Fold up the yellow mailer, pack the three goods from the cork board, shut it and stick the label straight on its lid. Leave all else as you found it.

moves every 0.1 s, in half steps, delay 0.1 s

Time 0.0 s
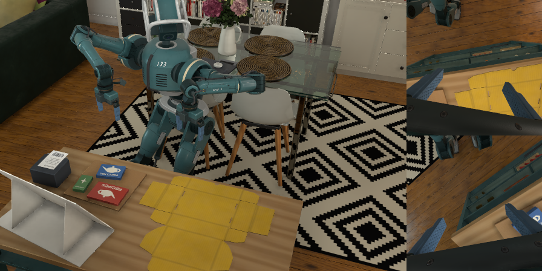C535 R396771677500600500575500434110e359704741 L488767632500600500576500435110e556721664

hold
R500494500 L500494500
R500480500e500482500 L500480500e500482500
R500464500e500464500 L500464500e500464500
R500454500e500454500 L500454500e500456500
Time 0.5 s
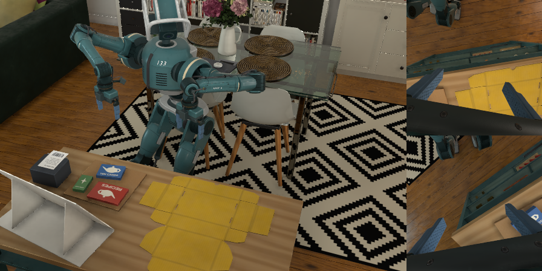C535 R396767676500600500575500434110e359700741 L488763632500600500576500435110e556717664

R500450500e502454501 L500450500e498456499
R500454500e500458500 L500454500e498458499
R500466500e498462499 L500464500e500460500
R500480500e498470499 L500480500e502468501
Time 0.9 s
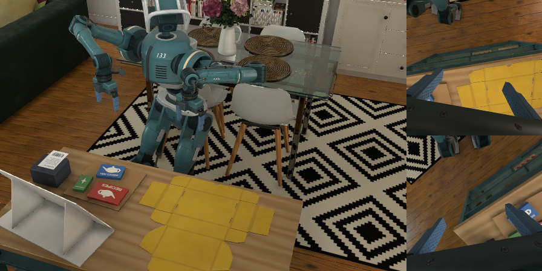C535 R395757676500600500575500434110e359690741 L488753632500600500576500435110e556708664

hold
L500500500
hold
hold
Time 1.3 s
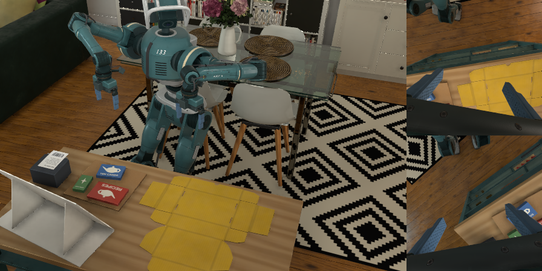C535 R396756676500600500575500434110e359688741 L488752633500600500576500435110e556706664

hold
B500501501
R500500500 B501503503
B502507507
B504511510
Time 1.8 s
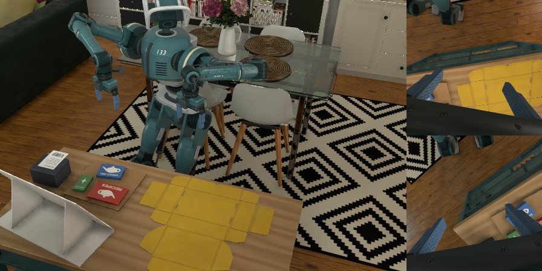C535 R397756675500600500576500435110e360688739 L490752632500600500576500435110e558706664

B505515514
B506519517
B507522520
B508525523
